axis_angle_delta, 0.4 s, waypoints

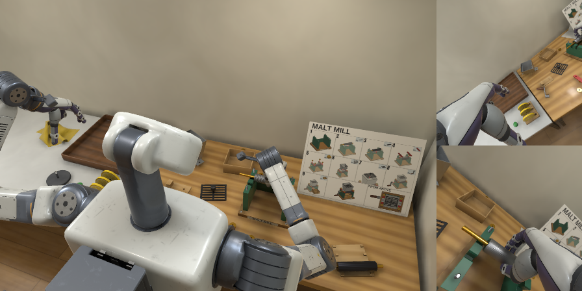R 620 -108 862, 0 -2 -100, 100 3 0, 25, tips 15 27 124, 23 66 126, 6 66 125, -10 43 56, -22 41 51. L 300 458 1182, 0 0 -100, -100 0 0, 96, tips 15 12 123, 23 -106 124, 6 -106 125, -10 -40 66, -21 -39 60. Base. Camera -289 -301 1780, 71 31 -63, 38 -92 -3

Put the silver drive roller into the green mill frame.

right position: -0.1 0.0 -0.8; rotation: -0.36 -0.93 -0.09 0.1; gripper: 1.0; thumb: 0.5 4.1 -2.0; index: -0.3 -2.4 -0.9; middle: -0.1 -1.9 -0.9; ring: 0.0 0.0 0.0; little: 0.0 0.0 0.0
left position: -0.1 0.0 0.0; thumb: 0.0 0.0 0.0; index: -0.1 0.0 0.0; middle: 0.0 0.0 0.0; ring: 0.0 0.0 0.0; little: 0.0 0.0 0.0
base: 0.0 0.0 0.0
